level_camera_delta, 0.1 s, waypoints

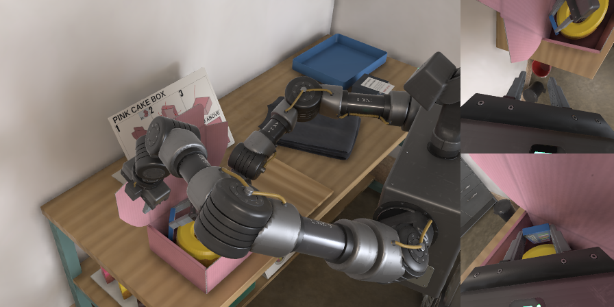R -147 1069 998, -81 59 1, 1 -1 100, 49. L -205 853 850, -27 91 33, 67 42 -61, 44. Base. Camera 1188, 0 64 77, 100 -1 0

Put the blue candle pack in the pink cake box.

R500525501499500500495 L500501501500499500500 B500500500
